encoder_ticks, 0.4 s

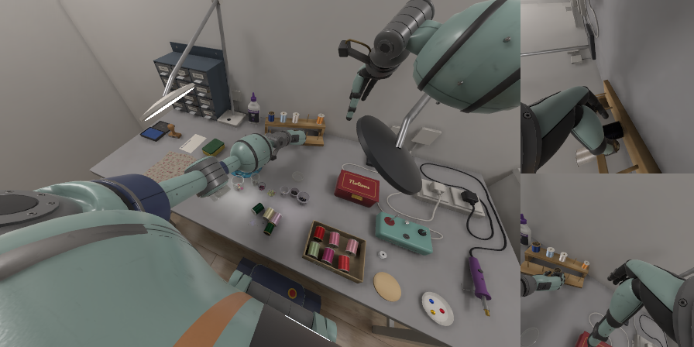R joints 94 17 -84 82 59 -82 65, 656 -16 327, 0 0 -100, 100 0 0, 96, tips 15 -12 123, 21 106 124, 4 106 125, -13 107 122. L joints 46 12 -42 45 49 -12 -85, 802 158 43, 83 29 -48, -33 94 0, 29, tips 15 -16 124, 15 -77 126, 6 -43 74, -10 -40 66. Torso joints 412. Camera 118 31 601, 56 26 -78, 42 -91 -1
3123,2244,1098,2983,2718,1114,2793,96,15,-12,123,21,106,124,4,106,125,-13,107,122,2577,2188,1570,2560,2607,1906,1083,29,15,-16,124,15,-77,126,6,-43,74,-10,-40,66,412

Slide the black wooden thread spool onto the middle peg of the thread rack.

3123,2244,1098,2984,2718,1113,2793,96,15,-12,123,21,106,124,4,106,125,-13,107,122,2524,2184,1651,2650,2457,1849,1163,29,15,-16,124,14,-77,126,6,-43,74,-10,-40,66,412
